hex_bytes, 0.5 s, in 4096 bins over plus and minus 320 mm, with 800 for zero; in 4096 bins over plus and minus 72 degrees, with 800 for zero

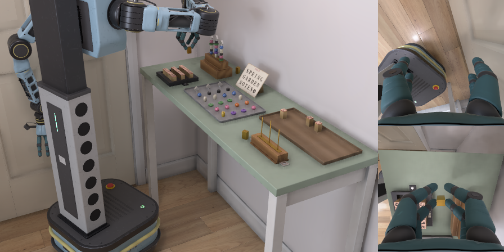R -17 692 2097, -7 98 19, 88 -3 47, 11, tips 19 -14 132, 19 14 131, -19 15 132, -19 -16 132. L -701 1161 1982, 0 100 0, -3 0 100, 112, tips 19 66 131, 19 -66 131, -19 -66 131, -19 66 131. Base. Camera 1626, -1 47 88, 100 1 0

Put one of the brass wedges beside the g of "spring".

76270E90D7F9802825E8B8008008008008008008007EE7F580080E7F7800800800800800800000800800800800800800800800800800800800800800800
